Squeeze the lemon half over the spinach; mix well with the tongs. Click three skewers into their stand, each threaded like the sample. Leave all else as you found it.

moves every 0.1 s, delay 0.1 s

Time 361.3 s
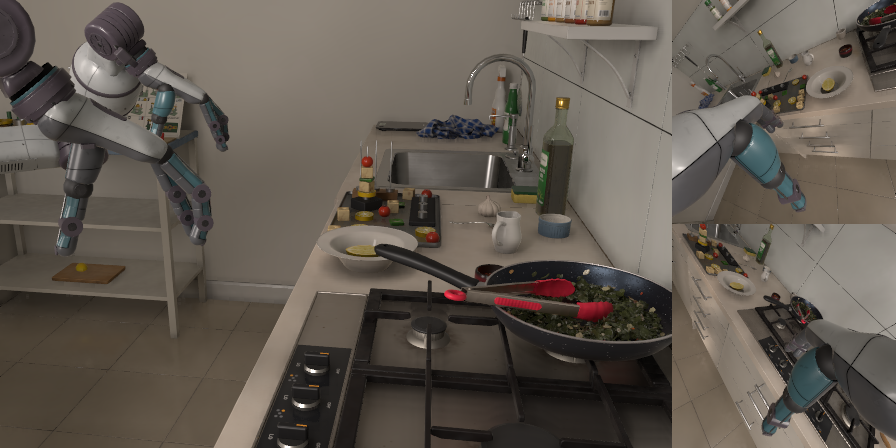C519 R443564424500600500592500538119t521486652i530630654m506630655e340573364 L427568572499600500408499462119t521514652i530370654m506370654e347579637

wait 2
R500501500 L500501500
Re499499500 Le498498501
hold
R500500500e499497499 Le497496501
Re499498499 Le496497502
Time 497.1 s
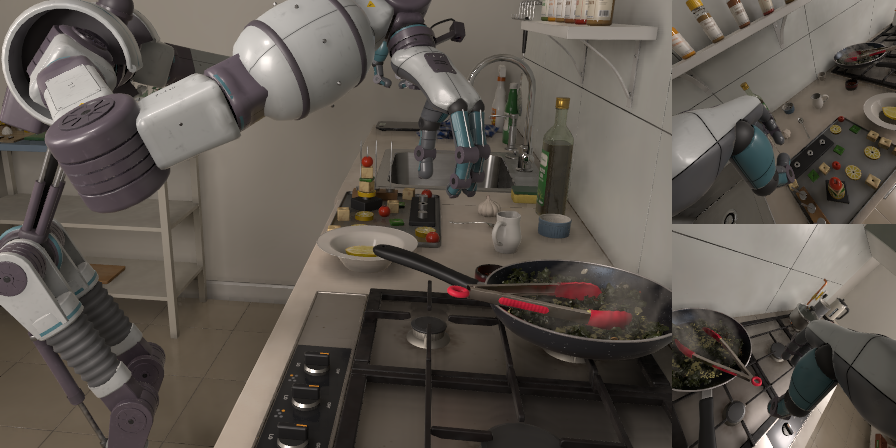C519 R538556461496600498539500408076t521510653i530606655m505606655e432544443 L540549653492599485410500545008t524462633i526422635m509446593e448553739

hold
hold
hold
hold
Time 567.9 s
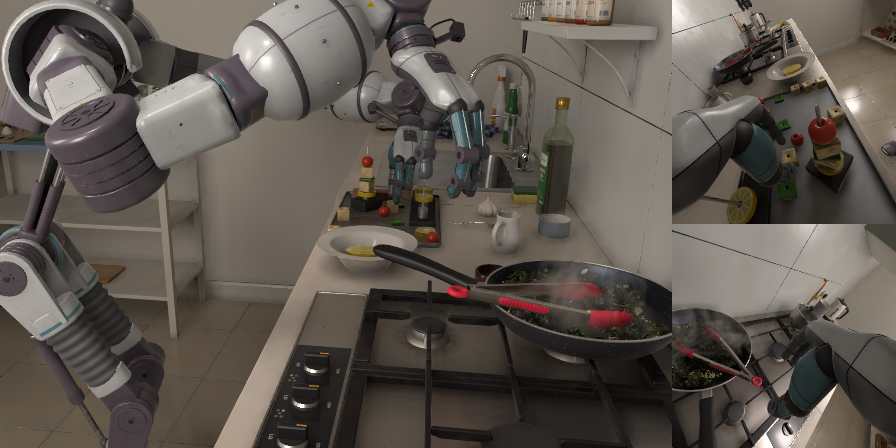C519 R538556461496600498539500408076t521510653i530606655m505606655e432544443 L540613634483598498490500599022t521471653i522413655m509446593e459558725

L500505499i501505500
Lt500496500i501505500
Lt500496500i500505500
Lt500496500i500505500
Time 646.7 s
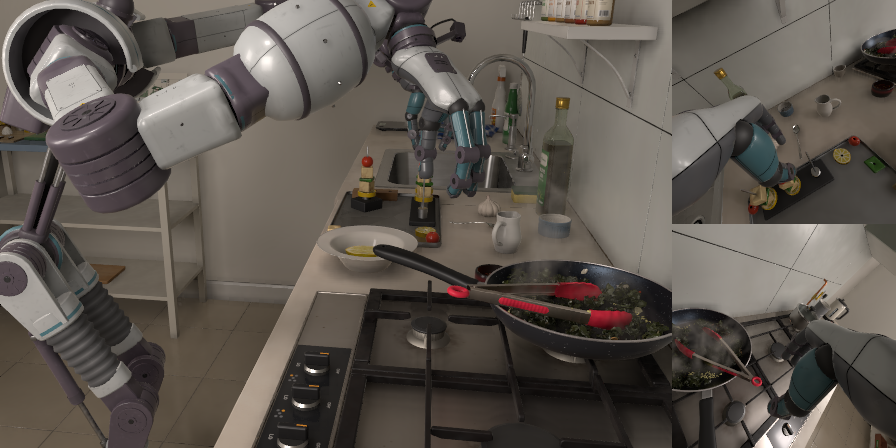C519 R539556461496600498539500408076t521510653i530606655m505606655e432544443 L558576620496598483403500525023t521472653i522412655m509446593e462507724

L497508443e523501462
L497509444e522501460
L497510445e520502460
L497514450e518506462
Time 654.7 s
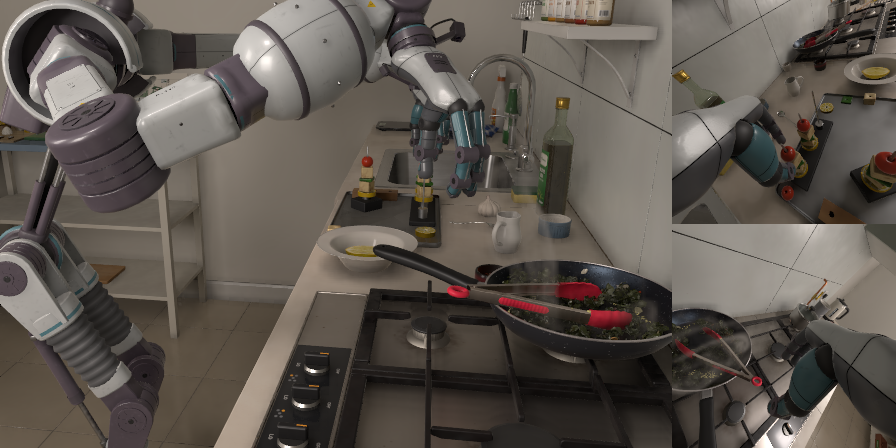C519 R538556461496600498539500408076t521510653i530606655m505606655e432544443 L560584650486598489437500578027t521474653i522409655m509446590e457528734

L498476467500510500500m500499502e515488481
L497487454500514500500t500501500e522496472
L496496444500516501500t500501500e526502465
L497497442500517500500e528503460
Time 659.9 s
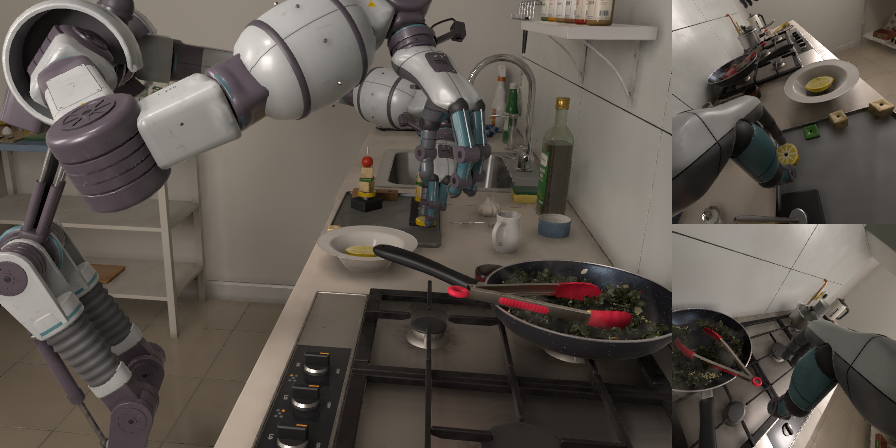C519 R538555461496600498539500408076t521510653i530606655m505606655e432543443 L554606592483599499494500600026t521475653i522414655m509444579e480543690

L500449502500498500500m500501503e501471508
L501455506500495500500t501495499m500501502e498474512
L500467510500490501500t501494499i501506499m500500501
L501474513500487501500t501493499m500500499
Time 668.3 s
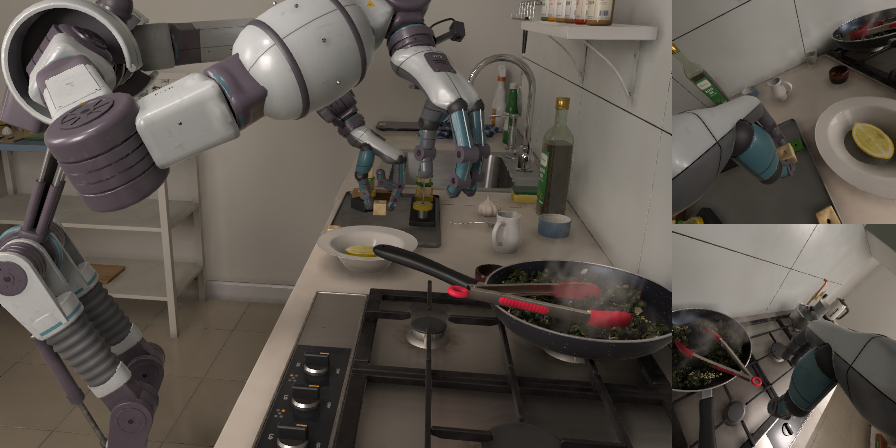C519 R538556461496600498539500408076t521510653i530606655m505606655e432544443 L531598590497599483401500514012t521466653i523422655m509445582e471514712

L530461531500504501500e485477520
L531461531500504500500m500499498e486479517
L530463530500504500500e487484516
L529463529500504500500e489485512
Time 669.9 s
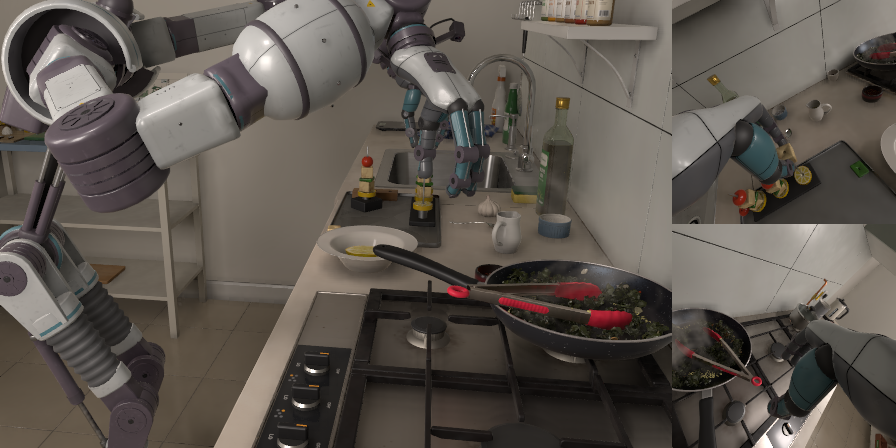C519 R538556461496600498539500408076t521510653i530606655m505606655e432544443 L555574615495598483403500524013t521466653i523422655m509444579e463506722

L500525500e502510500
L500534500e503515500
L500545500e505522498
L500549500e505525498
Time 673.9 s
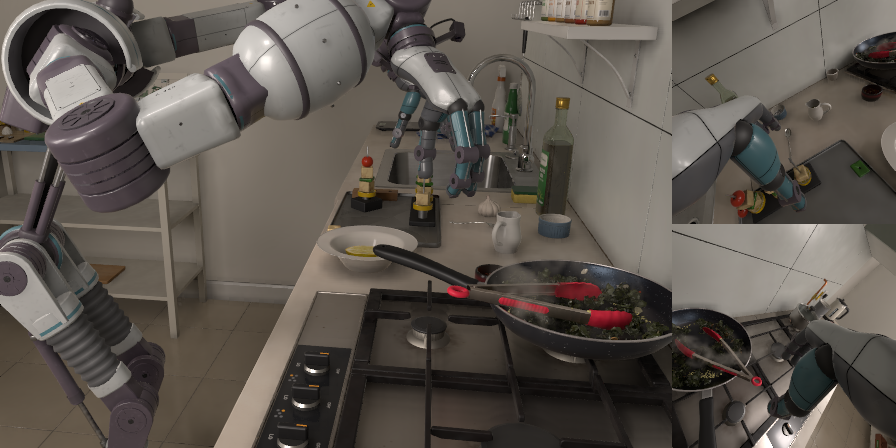C519 R538556461496600498539500408076t521510653i530606655m505606655e432544443 L555575614496598483403500525084t521514652i522374654m508446593e463505722

L495508491501499500500t500487501i500509500
L494511487t500488500i500507499
L492513484501498499500t500490499i500504498
L492514483501498499500t500491500i500505499
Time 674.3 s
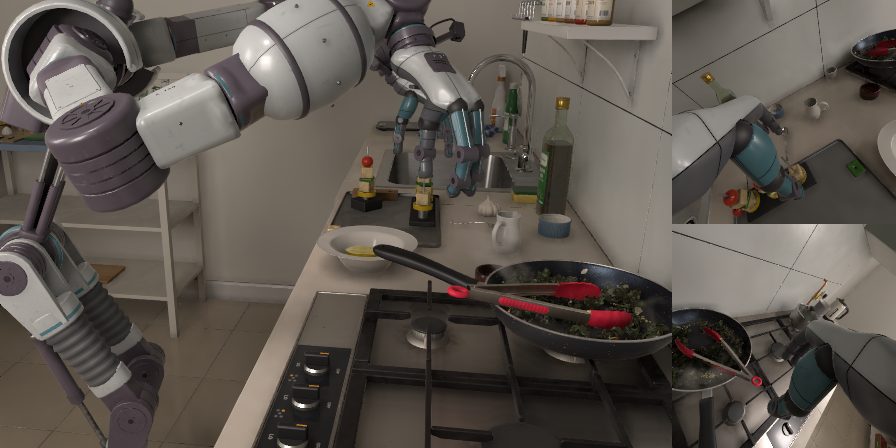C519 R538556461496600498539500408076t521510653i530606655m505606655e432544443 L553578610496599484403500524061t522497653i522388655m508446593e465506720

L491514483502499499500t500492499i500507500
L491514483502499500500t501491494i500509496e508500487
L491514483501499499500t502489486i501510490
L492514483501499499500t502490483i502510485
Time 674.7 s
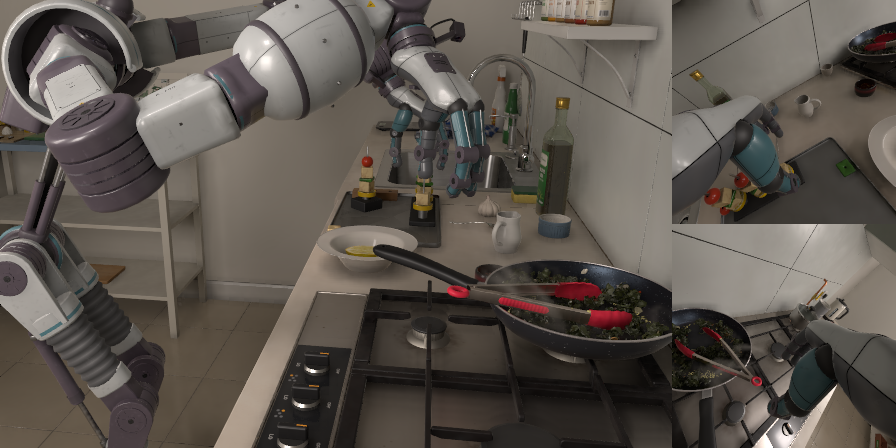C519 R538556461496600498539500408076t521510653i530606655m505606655e432544443 L550584604497599486402500522047t522487652i522396654m508446593e468507716

L491515484502498500500t501494487i502509485
L491514483t501494493i502509491
L492514483501499499500t500494497i501503496
L492514483502499499500i500502499e508504485
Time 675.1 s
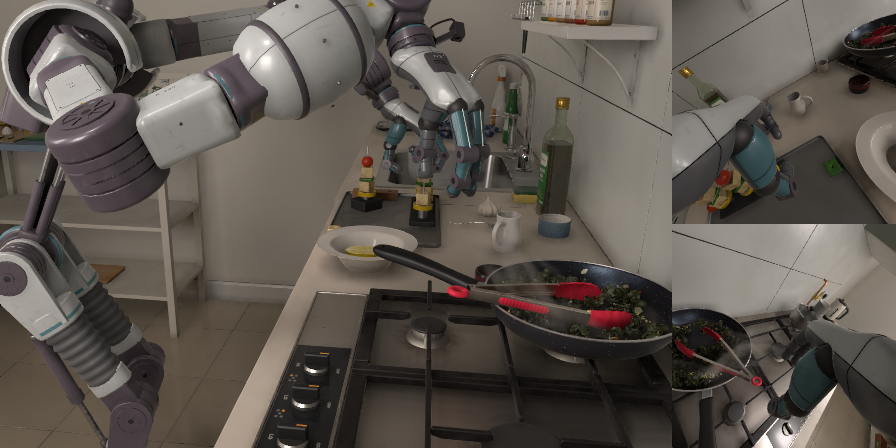C519 R538556461496600498539500408076t521510653i530606655m505606655e432544443 L546590596498599488402500520027t524475634i525410636m508446593e472510709

L491514483502498499500t500499499i500502499e508504485
L491514483e508503484
L491516483501499499500i500501500e508507485
L492513483501499499500t500498500i500502500m500500499
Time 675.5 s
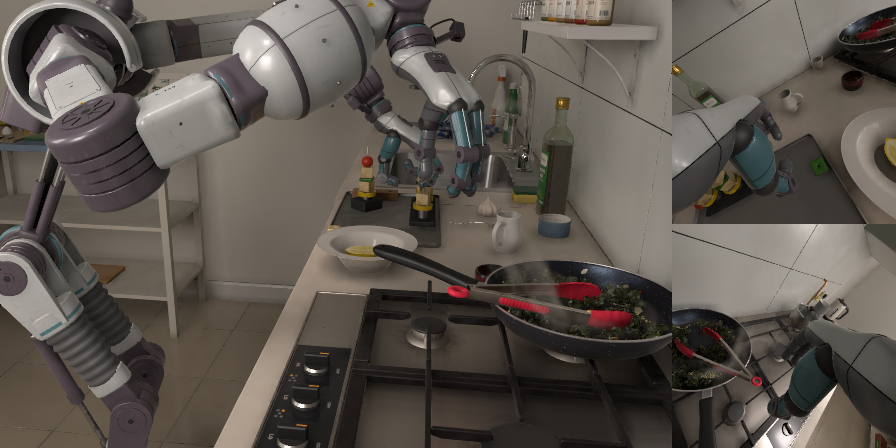C519 R538556461496600498539500408076t521510653i530606655m505606655e432544443 L542597589500600490402501518024t524473633i525412635m508446593e475512703

L492514484502499499500t500499500i500500501m500499500
L493512486t500499500i500501500m501500500
L494509489501499500500i500499500m500500501
L496506494
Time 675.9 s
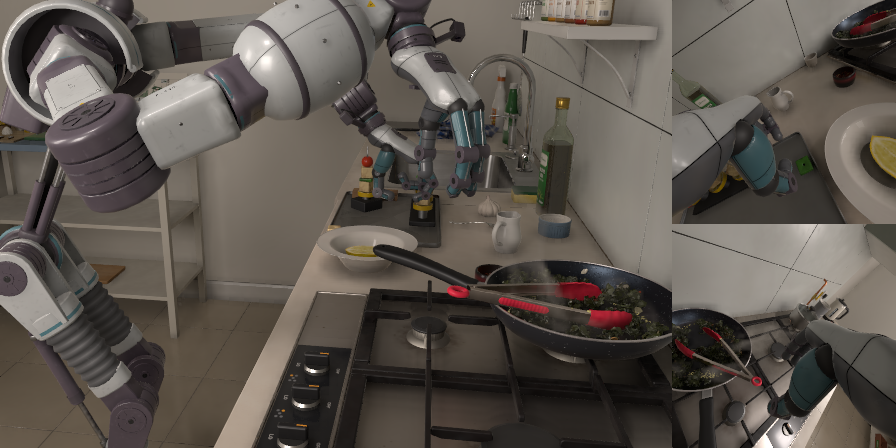C519 R538556461496600498539500408076t521510653i530606655m505606655e432544443 L540601583501600492401502517022t524472633i525413636m509445593e478515698

L498503497
hold
hold
hold
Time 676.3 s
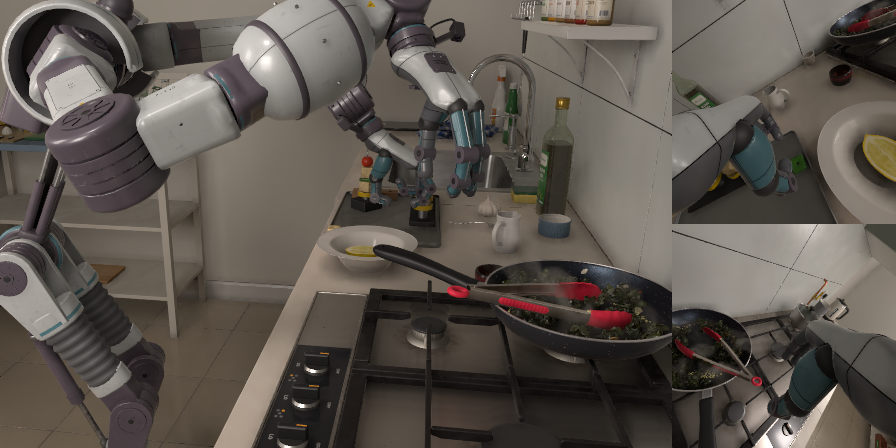C519 R538556461496600498539500408076t521510653i530606655m505606655e432544443 L538603581501600492401502516022t524471633i525412635m508446593e478516696

L501508500
L501519500e502509497
L501533500e503517495
L501539500500500499500e503524495
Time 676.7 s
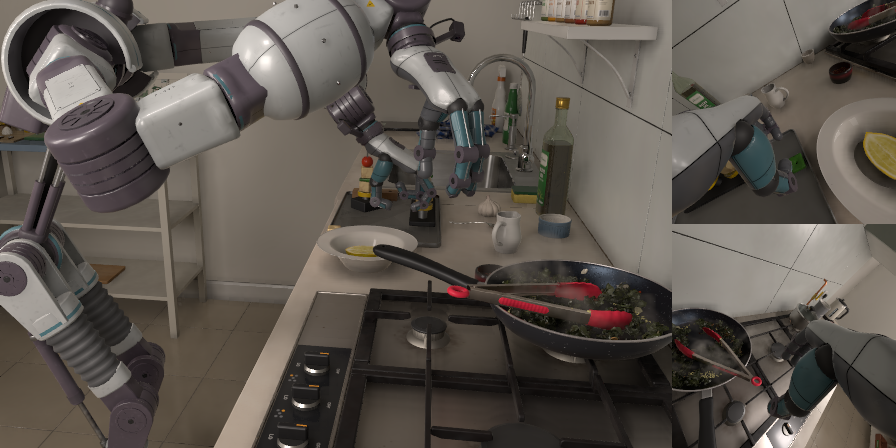C519 R538556461496600498539500408076t521510653i530606655m505606655e432544443 L539608581501600493401502516022t524471633i525412635m508446593e479520695

L501537500e502524496
L500527500e502519496
L500514499e501510498
L499508500
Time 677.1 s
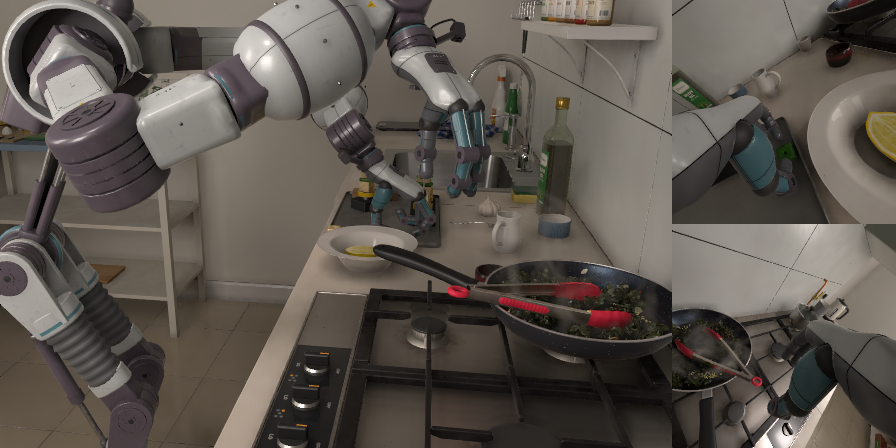C519 R539556461496600498539500408076t521510653i530606655m505606655e432544443 L539622581501600493401502516022t524471633i525412635m508446593e480528694

hold
hold
Lt500499500i500502500
Lt500495500i501505500
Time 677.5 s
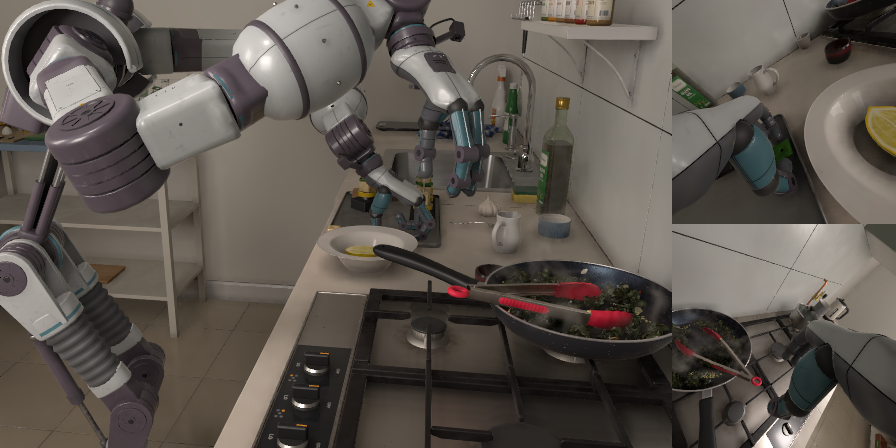C519 R538556461496600498539500408076t521510653i530606655m505606655e432544443 L539623581502600493401503516022t524471633i525412635m508446593e480528694

hold
Li501505500
Li500505500
Lt500503500i500501500
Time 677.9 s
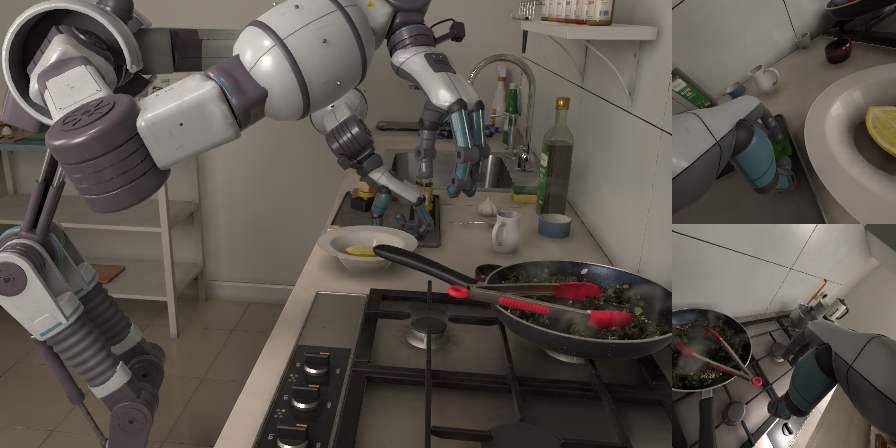C519 R538556461496600498539500408076t521510653i530606655m505606655e432544443 L539623581502600493401503516015t524467633i526418635m508446593e480528694

L500501500t500501500i500501499m500500498
Lt500497499i500503498m500501496
Li500504498
Lm500500496
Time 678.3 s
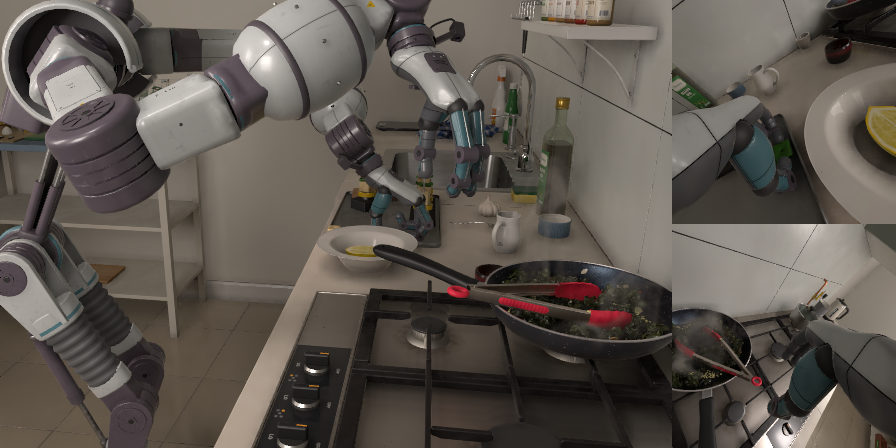C519 R538556461496600498539500408076t521510653i530606655m505606655e432544443 L539623581501600493401503516015t524467633i526419635m508446590e480528694

Lt500496499i501506499m500500496
Lm500500496
Lt500496499m500500496
Li501506498m500500496
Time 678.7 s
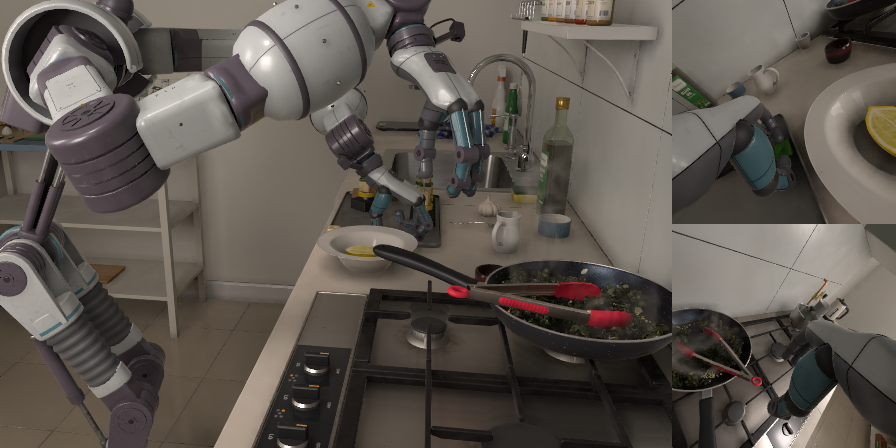C519 R538556461496600498539500408076t521510653i530606655m505606655e432544443 L539623581502600493401503516014t524467633i526420635m508446586e480528694

Lm501500496
hold
Lm500499497
L500500500
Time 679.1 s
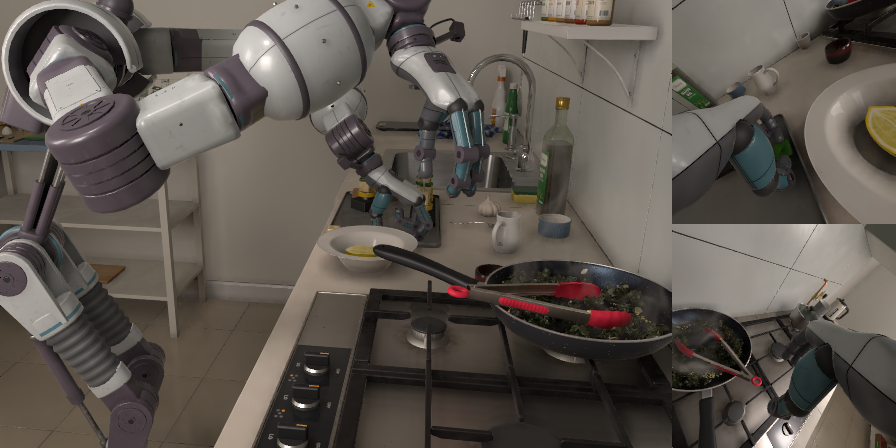C519 R538556461496600498539500408076t521510653i530606655m505606655e432544443 L539623581502600493401503516013t524466633i526420635m509446581e480528694

L500495500
L500488500m500499499
L501476502e498483503
L502466504e497476506
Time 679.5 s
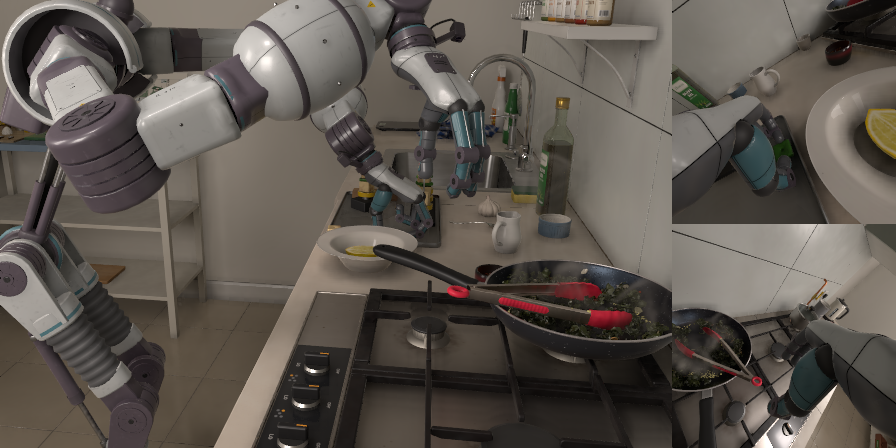C519 R539556461496600498539500408076t521510653i530606655m505606655e432544443 L539620582501600493401503516014t524466633i526420635m509445579e480525695

L505457510e494471512
L509456518500501500500e491472519
L515455527500503500500e487471525
L516460534500503501500e484474529
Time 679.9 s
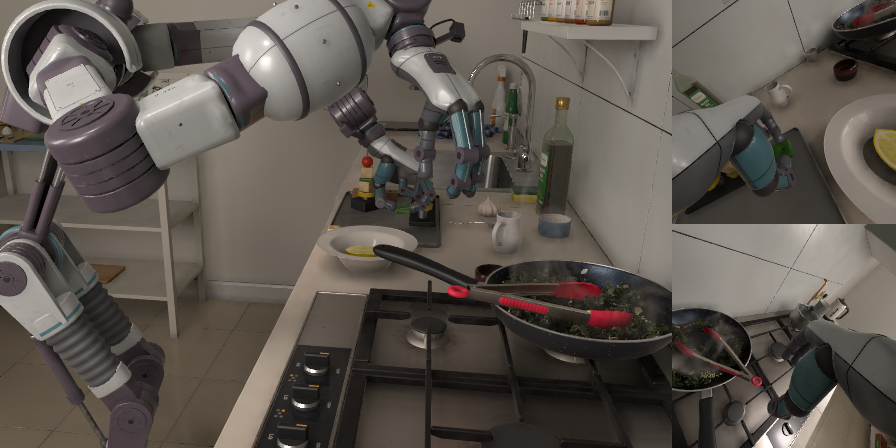C519 R538556461496600498539500408076t521510653i530606655m505606655e432544443 L542602587502600492402503517014t524466633i526420635m509444579e476513702

L518460538500503501500e483477528
L519461538500503500500e482479528
L518465537500503500500e483483525
L517471535500503500500e485487521
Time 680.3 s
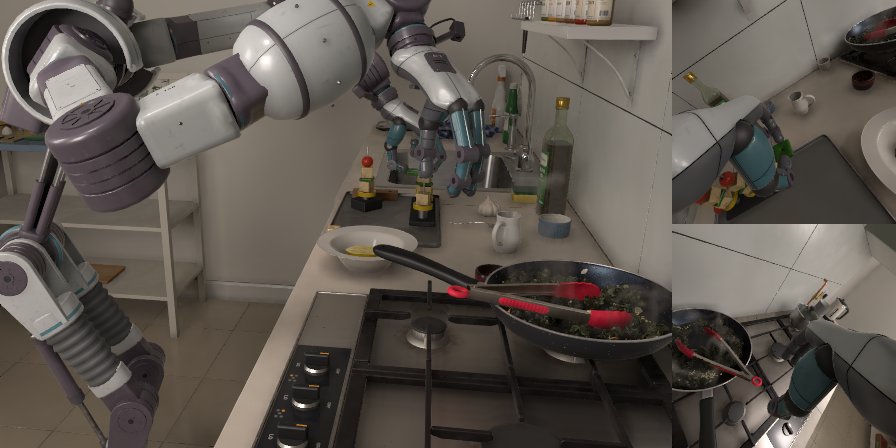C519 R538556461496600498539500408076t521510653i530606655m505606655e432544443 L549585603502600492402503522014t524466633i526420635m509444579e469504714

L515479528500502500500
L511489521500502500500
L506499513
L503504506
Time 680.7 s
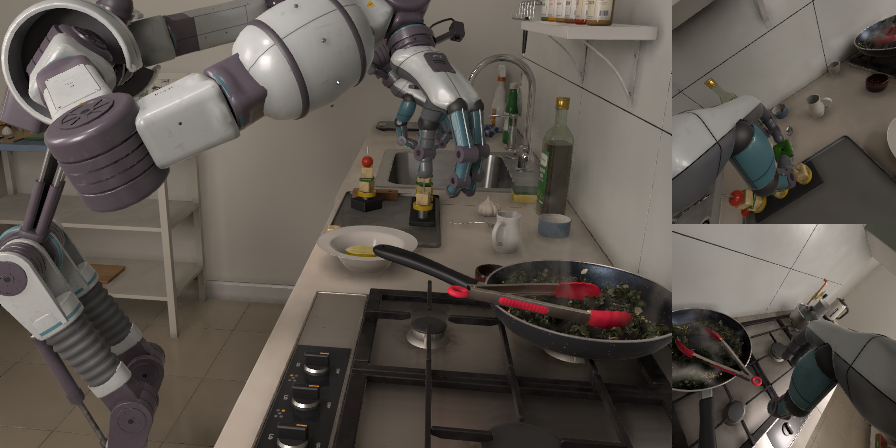C519 R538556461496600498539500408076t521510653i530606655m505606655e432544443 L555578614501600492403503525014t524466633i526420635m509444579e465502719

L501504501
hold
hold
L500500500
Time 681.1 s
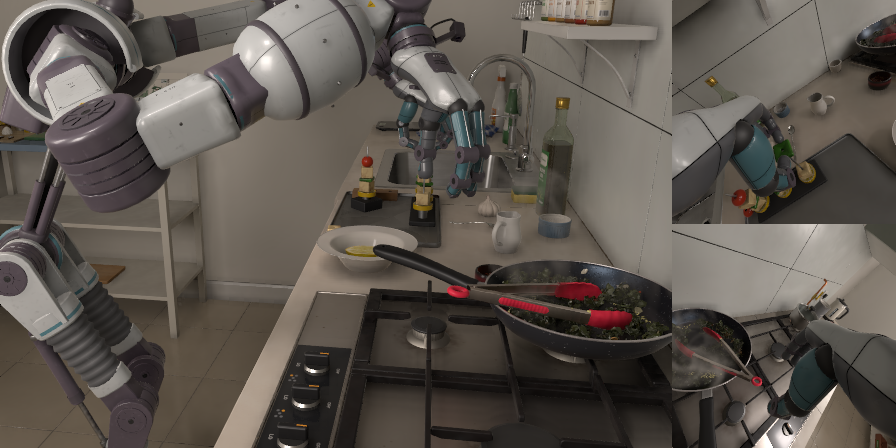C519 R538556461496600498539500408076t521510653i530606655m505606655e432544443 L555579615501600492403503525014t524466633i526420635m509444579e465503720

hold
L500502501
L500504501
L500508501
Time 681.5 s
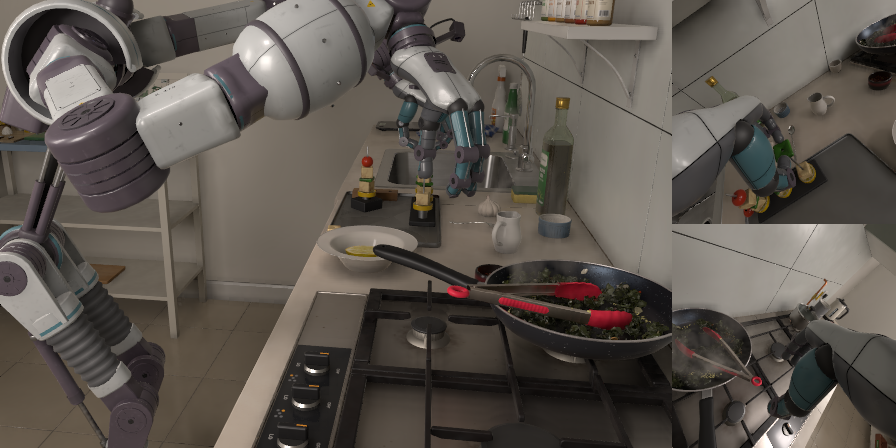C519 R538556461496600498539500408076t521510653i530606655m505606655e432544443 L555579615501600492403503525014t524466633i526420635m509444579e465504720

L500512501
L500520500e503508498
L500527500e504510497
L500537500
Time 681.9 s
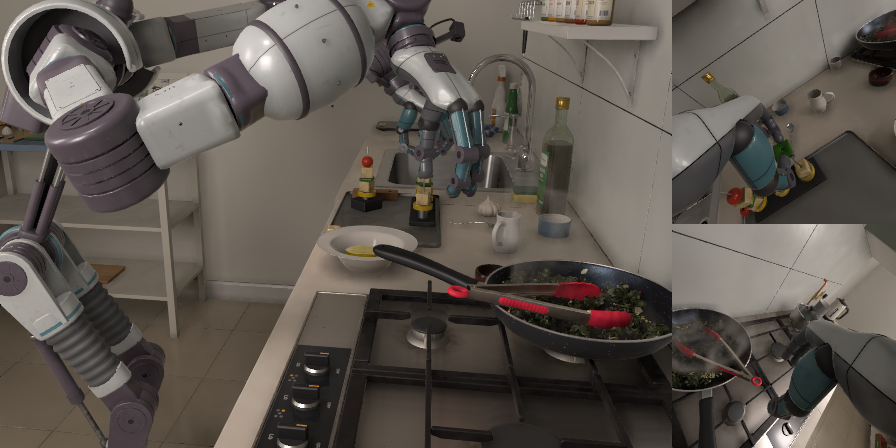C519 R538556461496600498539500408076t521510653i530606655m505606655e432543443 L555586615501600492403503525014t524466633i526420635m509444579e466507719

L500542500
L500538501
L500528501500500500500i500504498e503514498
L500516500t500499500i500501500
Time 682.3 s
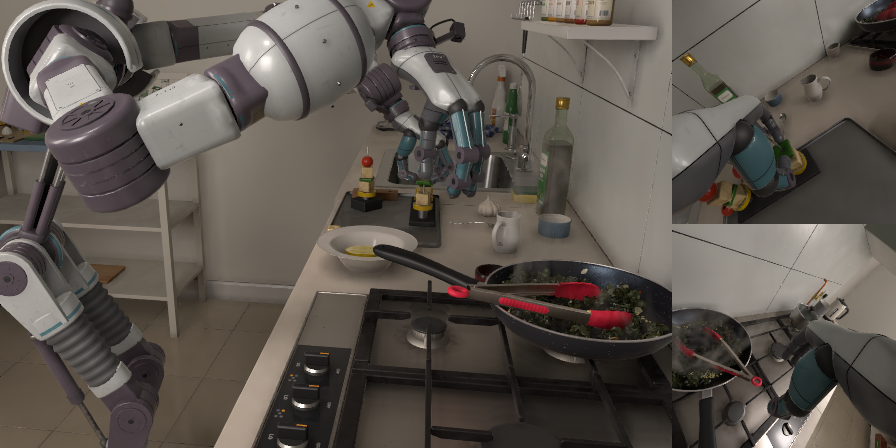C519 R539556461496600498539500408076t521510653i530606655m505606655e432544443 L555601615501600493403503525014t524466633i526420635m509444579e468516718

L499507500t500501500i500499500
hold
Lt500501500i500499500
L500501500t500502500
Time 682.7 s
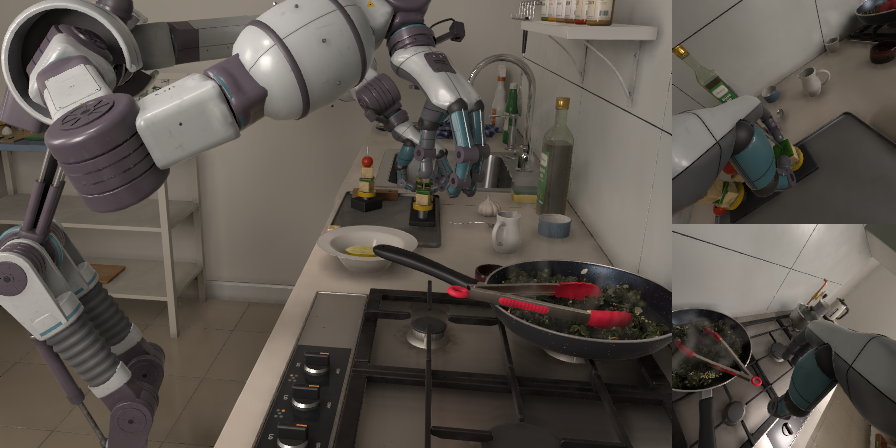C519 R538556461496600498539500408076t521510653i530606655m505606655e432543443 L555604615501600493403503525016t524467633i526418636m509444579e468516718

Lt500504501i500497500
Lt500506500i499494499m500501504
Lt500503500i499494499m500500507
L500498500t500500499i499497499m500500507
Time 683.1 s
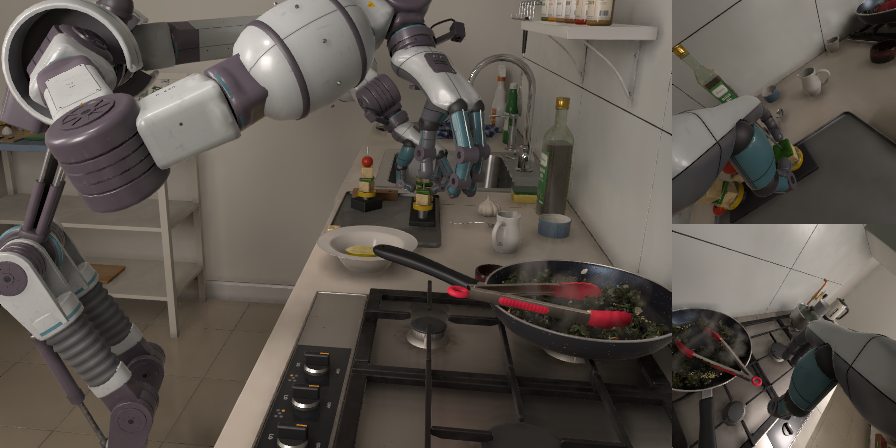C519 R538556461496600498539500408076t521510653i530606655m505606655e432544443 L555605615501600493403503525021t524471634i525415636m509445580e468517718

L500492500m500500508
L500482500i500501500m500501506
L500467500m500501505e496480502
L500455500m500500503e494473503
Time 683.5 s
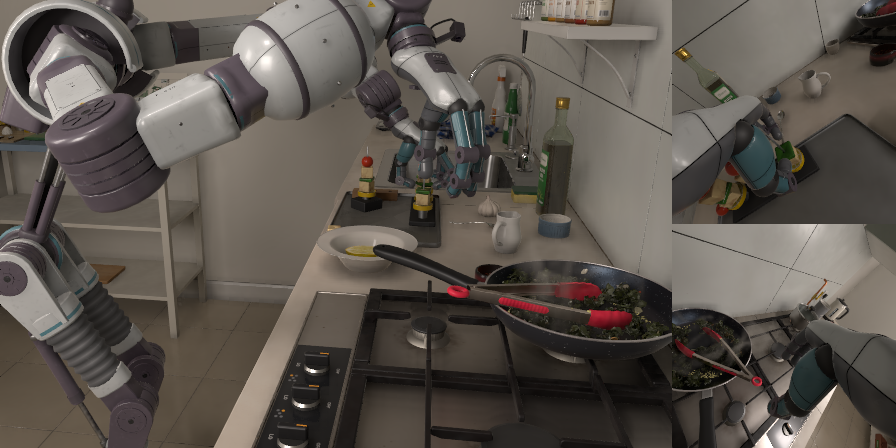C519 R539556461496600498539500408076t521510653i530606655m505606655e432544443 L555601615501600493403503525023t524471633i525412635m509445590e467515719

L500448500e494470501
L500452500e494474501
L501462500e495481501
L500476500e497488500
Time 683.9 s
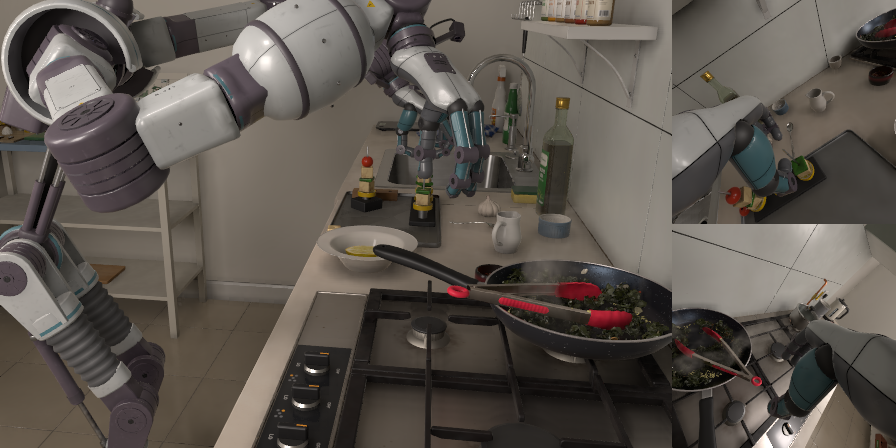C519 R538556461496600498539500408076t521510653i530606655m505606655e432543443 L555581615501600492403503525022t524471633i525412635m509445593e465504720

L500489500
hold
hold
hold
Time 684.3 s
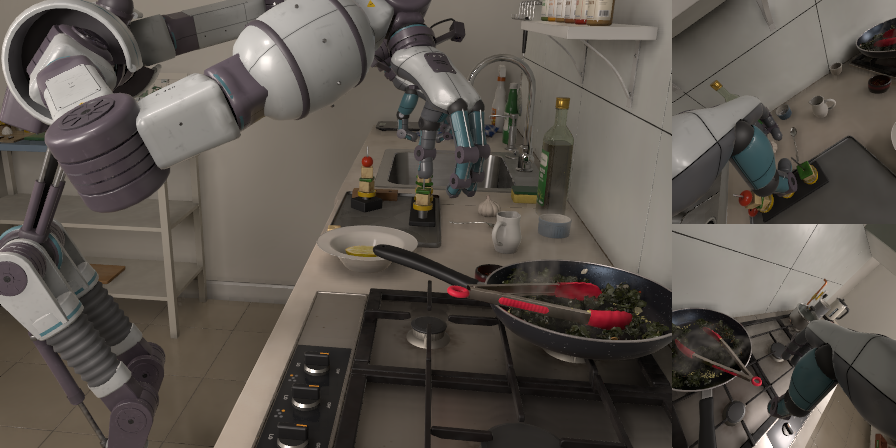C519 R538556461496600498539500408076t521510653i530606655m505606655e432544443 L555574615501600493403503525022t524471633i525412635m509445593e464500720

Li500500501
Lt501503505i499496507
Lt500514515i497483516
Lt502530519i497468517
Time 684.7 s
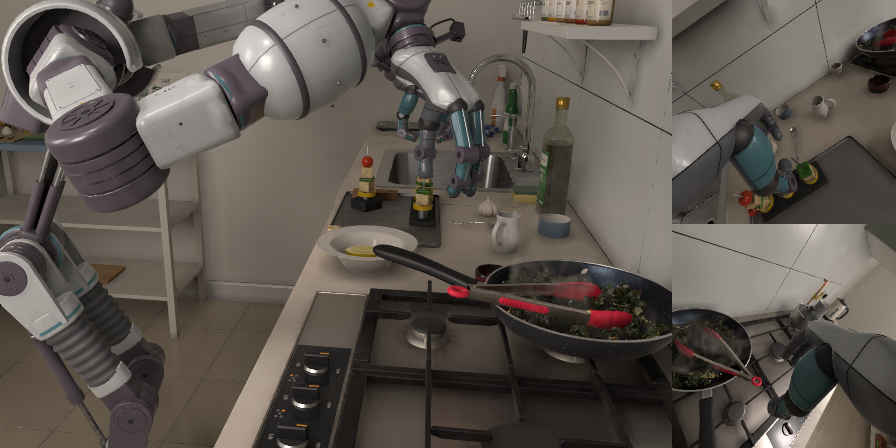C519 R538556461496600498539500408076t521510653i530606655m505606655e432544443 L555574615501600493403503525023t524472634i525411637m509445593e464500720

Lt498533514i498469510
Lt499528504i500478501
Lt496514499
Lt498506498
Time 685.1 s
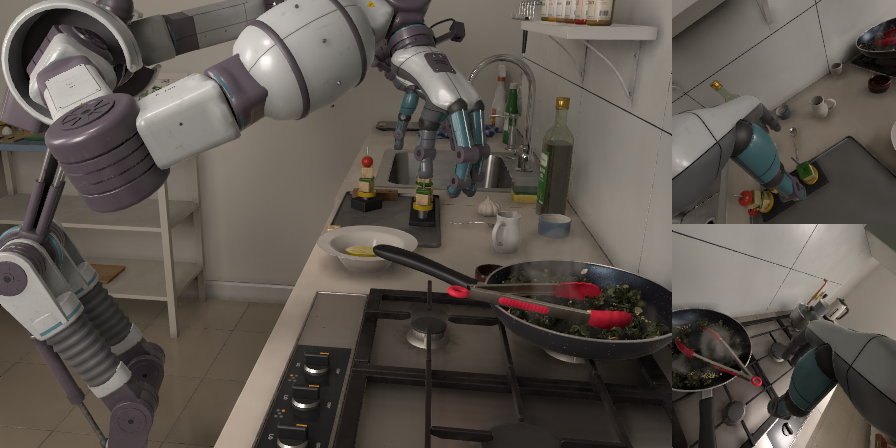C519 R538556461496600498539500408076t521510653i530606655m505606655e432544443 L555574615501600493403503525081t523510653i521373653m509445593e464500720

hold
hold
hold
L497501499t500494502i500509502
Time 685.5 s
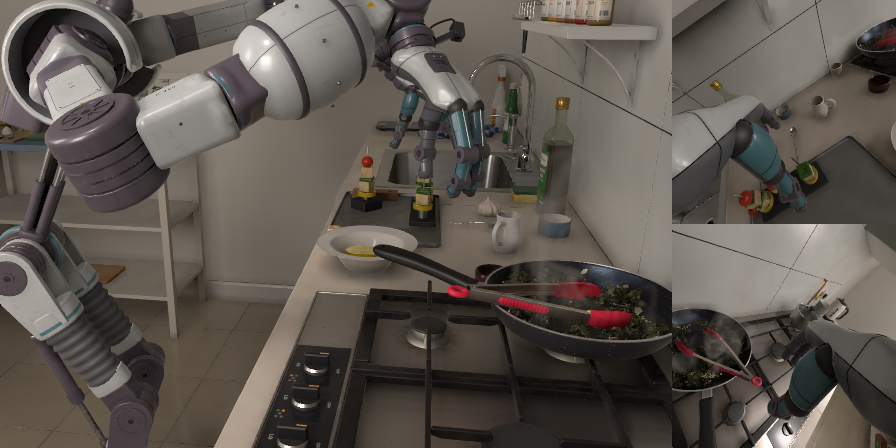C519 R538556461496600498539500408076t521510653i530606655m505606655e432544443 L555574615501600493403503525086t522514652i522371653m509445593e464500720

L494503497t500490502i500513502
L488507494499499500500t500488501i500514501
L483510491499498501500t500490500i500511500
L478512489499498501500t500491500i500510500e500502501
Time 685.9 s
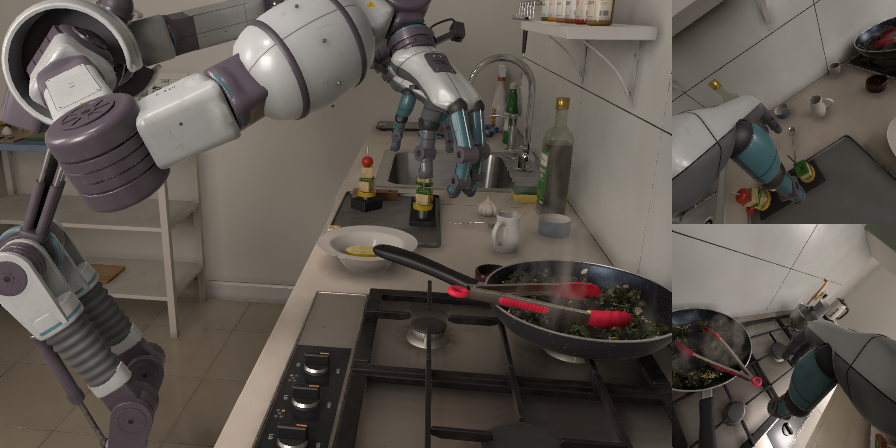C519 R538556461496600498539500408076t521510653i530606655m505606655e432544443 L553576614501600492403503525069t522504654i522384655m509445593e464501720

L476513488499498501500t500491500i500510500e500502501
L476514488499498501500t500489500i500511500e501504500
L476514488499498501500t500490500i500511500e501505501
L475514488499498501500t500491500i500511500e502506499
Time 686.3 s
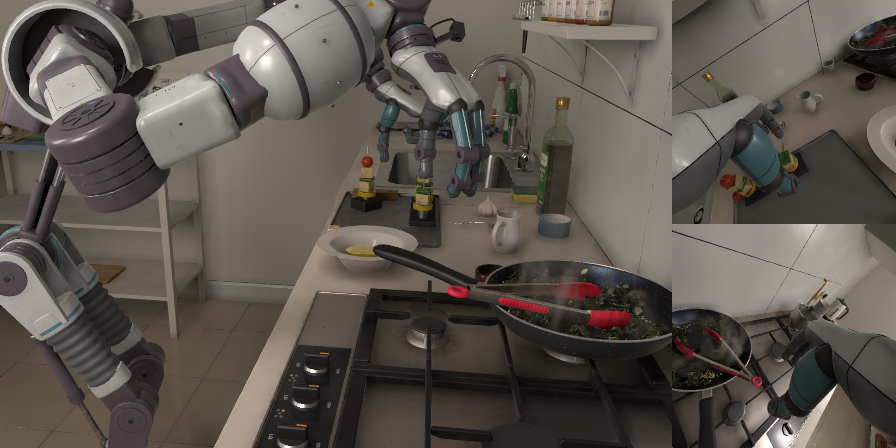C519 R538556461496600498539500408076t521510653i530606655m505606655e432544443 L542582608500600490402502521048t522490654i522399655m509445593e464503720

L475514488499498501500t499491500i500511500e502507500
L476512487498499500500t499491500i500506500e502506499
L476515487499499501500t500491500i501505500
L476514487499498501500t500490500i500504500
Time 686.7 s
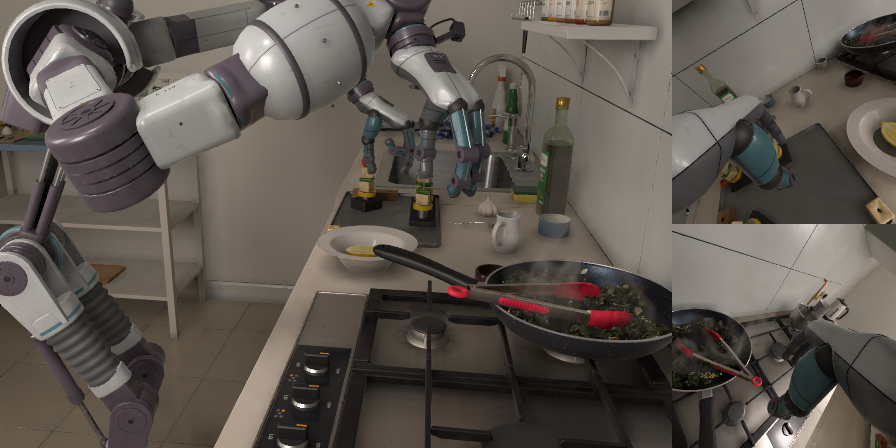C519 R538556461496600498539500408076t521510653i530606655m505606655e432544443 L531588603500599488402502519031t521479654i522410655m509445593e465506720

L476514488499498501500t500499499
L476513488498498501500t501496499i501508499m500500497e504508496
L476513488t500498500i500501500m500500501e505507493
L475514488499498501500t500499500i500501500m500500501e505509495
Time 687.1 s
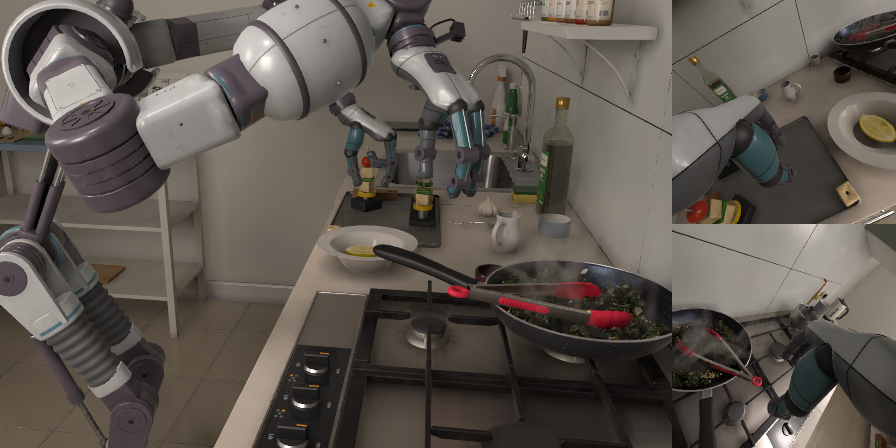C519 R538556461496600498539500408076t521510653i530606655m505606655e432544443 L521593597499599486401501515022t521473653i523417654m509445591e467510718

L475514488499498501500t500496500i500502500m499500500e506511493
L476514487499498501500t500498500i500498500m500500501e507511491
L476514488499498501500e507511490
L478512489499498501500m500500501e506510491
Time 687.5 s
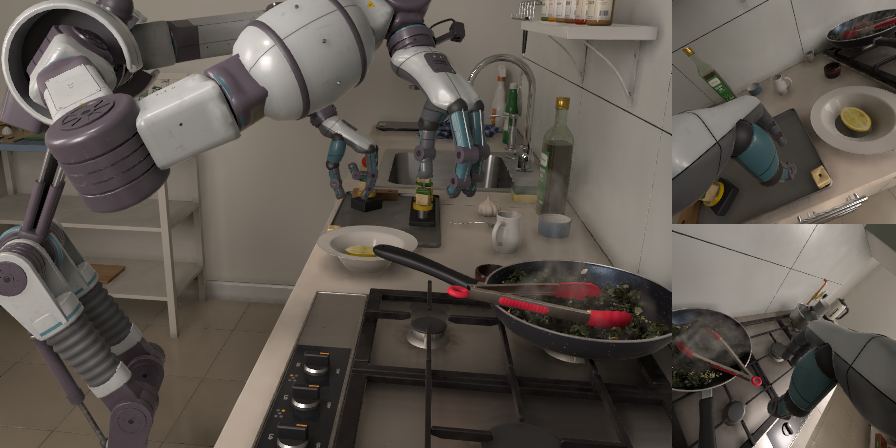C519 R538556461496600498539500408076t521510653i530606655m505606655e432544443 L511599592499599484401501513019t522470653i523416655m509446593e470515715

L480511490499499501500e505510493
L486508493499499500500
L491505496
hold
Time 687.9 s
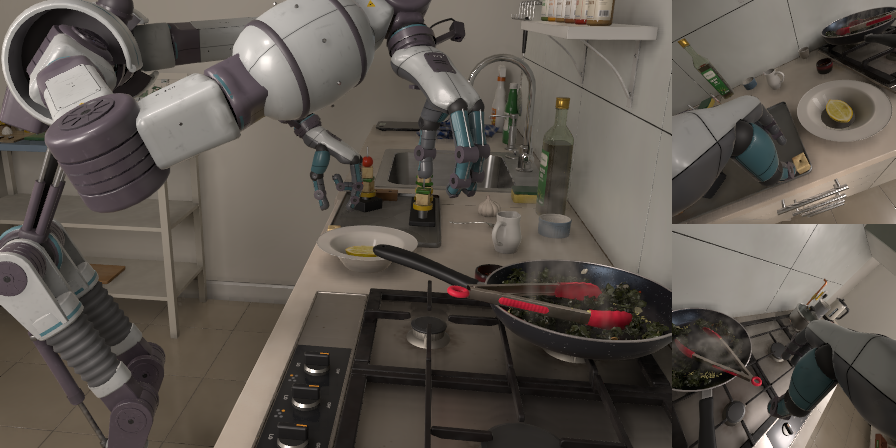C519 R538556461496600498539500408076t521510653i530606655m505606655e432544443 L503603588499598483401501511021t522470653i523414655m508446593e472518712

L499501499
hold
hold
L500510496500500501500
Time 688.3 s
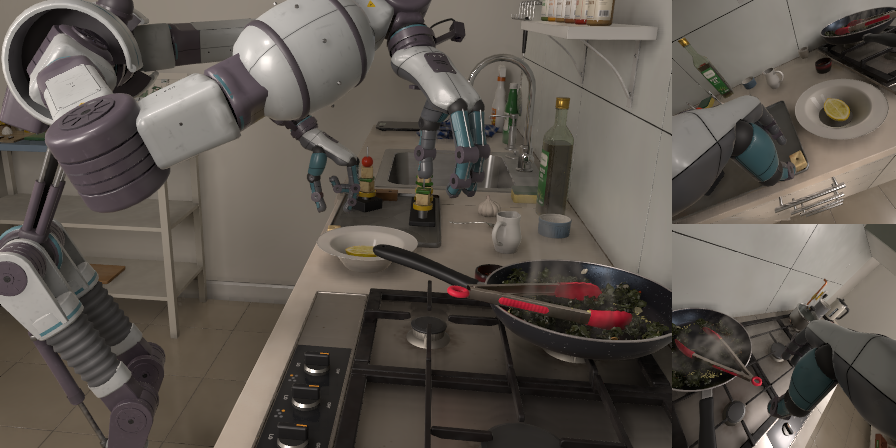C519 R538556461496600498539500408076t521510653i530606655m505606655e432544443 L503604588499598483401501511021t522470653i523414655m508446593e472519712

L500519492e506513490
L500525492e506516490
L500523494e504515493
L500516498e502511496
